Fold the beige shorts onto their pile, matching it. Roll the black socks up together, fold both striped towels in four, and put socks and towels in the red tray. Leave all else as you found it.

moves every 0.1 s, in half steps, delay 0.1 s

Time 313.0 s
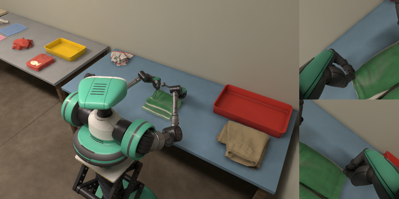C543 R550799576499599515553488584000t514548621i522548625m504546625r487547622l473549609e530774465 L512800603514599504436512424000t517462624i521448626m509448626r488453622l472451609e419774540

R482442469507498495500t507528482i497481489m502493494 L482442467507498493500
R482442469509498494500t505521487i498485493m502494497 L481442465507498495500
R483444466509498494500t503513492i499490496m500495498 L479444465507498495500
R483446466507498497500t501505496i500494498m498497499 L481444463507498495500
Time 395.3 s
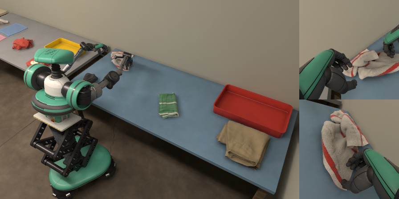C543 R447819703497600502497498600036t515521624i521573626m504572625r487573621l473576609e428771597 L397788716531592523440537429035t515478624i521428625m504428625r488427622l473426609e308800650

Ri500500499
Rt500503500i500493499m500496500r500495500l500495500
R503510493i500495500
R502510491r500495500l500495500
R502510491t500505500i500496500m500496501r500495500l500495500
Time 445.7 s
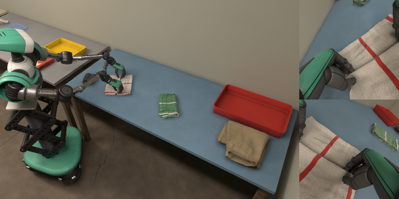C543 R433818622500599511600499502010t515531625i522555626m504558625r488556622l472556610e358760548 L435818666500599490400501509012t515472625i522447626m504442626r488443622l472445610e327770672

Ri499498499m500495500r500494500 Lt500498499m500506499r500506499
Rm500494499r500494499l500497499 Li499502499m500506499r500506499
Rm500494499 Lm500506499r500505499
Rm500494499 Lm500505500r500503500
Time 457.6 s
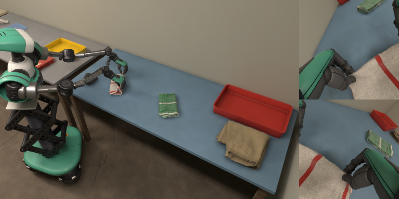C543 R442808621503599511600497502002t517533625i522551626m508549625r487547622l472549609e361750551 L443808665502599489400503509003t515469625i521451625m505450626r487452622l472451610e335763668

R530524498500500490500 L531524500500500490500
R520514498 L520514500
hold
R502500500
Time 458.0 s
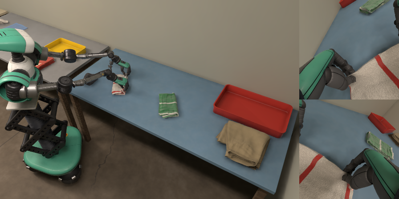C543 R448813621508599511600492502002t517533625i522551626m508550625r487547622l472549609e357750559 L449813665507599489401508509003t515469625i521450625m505450626r487452622l472451610e339760662

hold
L500500500
hold
hold
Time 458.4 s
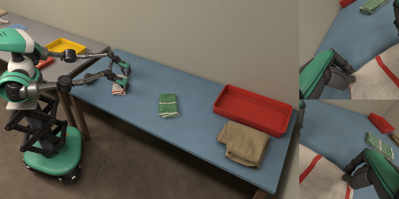C543 R448813621509599511600491502002t517533625i522551626m508550625r487547622l472549609e356750560 L449813665508599489401509509003t515468625i521450625m505450626r487452622l472451610e339760662

hold
R500498498500500498500t504544477r500501500 L500498500500500498500t506454476i496526486
Rt502533485i498485492m497496496r499508501l498507502 Lt504465485i498514493m499505496r499493501l498494501
R502500498499500496500t499507497i499508500m496513500r499517501l498517502 L502500502499500496500t501491497i500492500m499488499r499483501l498481501
R504500499t499485500i501520500m498521501r500528501l500524501 L504498501t499513500i499476500m499477499r499475500l500474500
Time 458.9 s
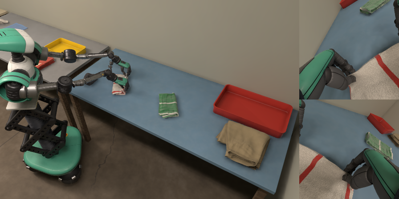C543 R448813621509599510600490502003t516534624i519553626m506551624r487552622l471553610e357751559 L449813665509599489401510509005t516468625i524449626m504447626r487448622l471447610e339760662

R504498499501500496500t499480500i503522499m498519500r500518500l502522499 L504498501499500496500t499518500i498478500m501481499r500482499l502479499
R504496501t499480500i502519498m499516500r501509499 L504496499t499519500i497480498m501484499r501491499
R504498499501500496500t500492500i500508499m499508500r501505499 L504498499499500496500t500507500i499492499m500493500r501494499l501495499
R506496501t500499500i500501500 L506496499i499498500m500498500
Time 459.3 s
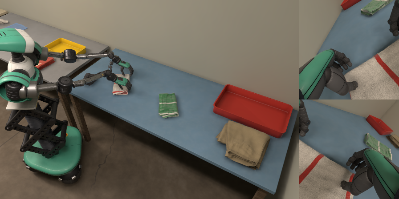C543 R449813621512599511599488502045t515516624i522577625m504575625r487573622l472578610e357751558 L450813665511599488401512509045t515484624i521423625m504424625r487427622l472423610e339760662

R506496499499500496500 L506496501499500496500t500499500
R506494501 L508494499t500499500m500501500
R506496499499500496500 L508496499499500496500
R508494500501500496500 L508494499501500496500
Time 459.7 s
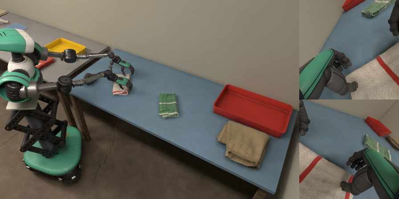C543 R451812621514598511599486502045t515517624i521577625m504577625r488577622l472578610e357751559 L452812665513598488401514509045t515483624i521423626m504424625r487423621l472421609e339760662

R510492498501500494500 L508492500501500494500
R510488500500500492500 L510488500500500492500
R512482500500500490500 L512482500498500490500
R512476500500500490500 L512476500498500490500
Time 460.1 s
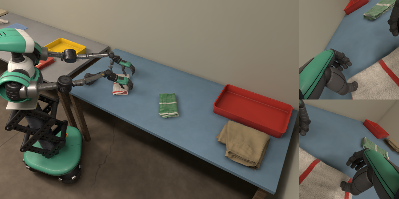C543 R453810621519598511598481502045t515517624i521577625m504577625r488577622l472578610e356750560 L454810665518598488402519509045t515483624i521423626m504424625r487423621l472421609e340759661

R508470499500500492500 L506470499499500492500
R500464500501500494500 L500464500499500494500
R492456501 L492456501499500496500
R482446503 L486446503
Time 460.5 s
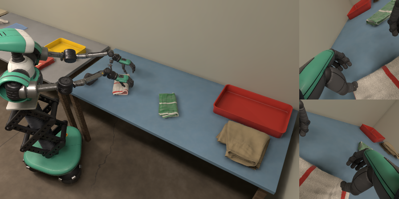C543 R454804621524596511597476502045t515517624i521577625m504577625r488577622l472578610e359749555 L455804665523597487403524509045t515483624i521423626m504424625r487423621l472421609e339760663

R478442502e522476457 L478446500
R477446498 L475446499
R480456492498498500500 L478456494
R485466485498494502500 L481464487500498502500
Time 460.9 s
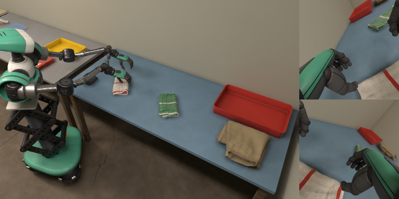C543 R450793621524596511597475502045t515517624i521577625m504577625r488577622l472578610e363746547 L451793665523596488403525508045t515483624i521423626m504424625r487423621l472421609e334763669

R487470474498492502500 L480470481500496502500
R487472466500492502500 L477472476500496502500
R484474456500492502500 L474474470500496502500e483506517
R482474448498490502500 L473474462500496502500
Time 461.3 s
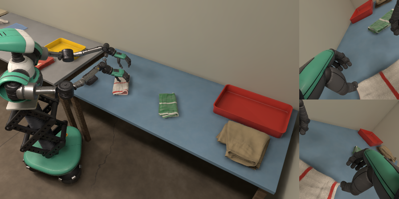C543 R447787616523597512597476506045t515517624i521577625m504577625r488577622l472578610e366744537 L447787662523597488403524506045t515483624i521423626m504424625r487423621l472421609e331765672

R480476439498490502500 L468476459500496502500
R481478430500492502500 L465478454500496502500
R481482420500492502500e495490407 L462480450500496502500
R480484414498492502500 L461482444500496502500
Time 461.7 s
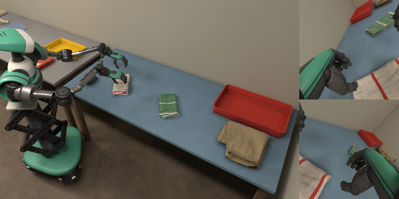C543 R443783603522597513596477512045t515517624i521577625m504577625r488577622l472578610e367743521 L441783654522597490403523503045t515483624i521423626m504424625r487423621l472421609e327767675

R478486406498490502500 L456486439500496502500
R479488400499490504500 L453488436500496502500
R479492390499492504500 L452490432500496502500
R482494394498492502500e457488404 L454492431
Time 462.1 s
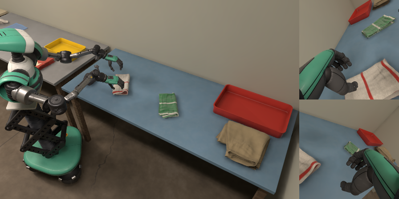C543 R439780584520597513596478519045t515517624i521577625m504577625r488577622l472578610e363741502 L432780642522597491402522500045t515483624i521423626m504424625r487423621l472421609e325770675

R488498427 L469498453
hold
hold
L503500504498498500500
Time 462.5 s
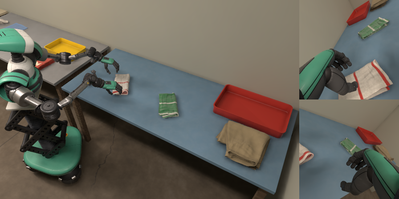C543 R437780572519597513595479522045t515517624i521577625m504577625r488577622l472578610e357740488 L427780634521597492402521499045t515483624i521423626m504424625r487423621l472421609e323773674

hold
L500498498500500500500
hold
hold
